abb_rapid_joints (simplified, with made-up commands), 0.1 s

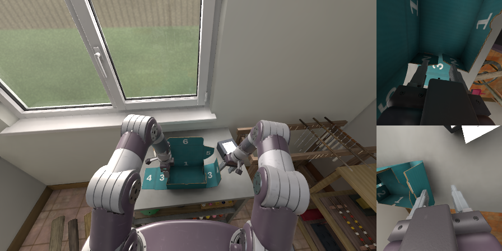R joints 15 41 33 82 33 34 -46, 449 -222 79, -2 33 -95, 2 -94 -33, 58. L joints -10 41 24 95 0 19 -79, 441 120 82, 1 0 -100, -100 -3 -1, 55. Torso joints 792. Base. Camera 22 -3 853, 72 0 -69, 0 -100 0
T_ROB_R: MoveAbsJ [14.8,41.4,32.8,82.3,33.4,34.2,-46.0], v10, fine, tool0;
T_ROB_R: g_MoveTo 58.0;
T_ROB_L: MoveAbsJ [-10.0,41.4,24.0,95.2,0.1,19.0,-78.5], v10, fine, tool0;
T_ROB_L: g_MoveTo 54.9;
Set_torso [792.4];
Set_base [0.0,0.0,0.0];

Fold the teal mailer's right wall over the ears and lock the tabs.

T_ROB_R: MoveAbsJ [14.8,43.4,35.1,79.2,45.6,41.4,-56.3], v300, fine, tool0;
T_ROB_R: g_MoveTo 58.3;
T_ROB_L: MoveAbsJ [-10.0,42.6,24.2,94.4,0.1,18.8,-78.6], v50, fine, tool0;
T_ROB_L: g_MoveTo 55.7;
Set_torso [791.5];
Set_base [-0.1,-0.1,0.0];
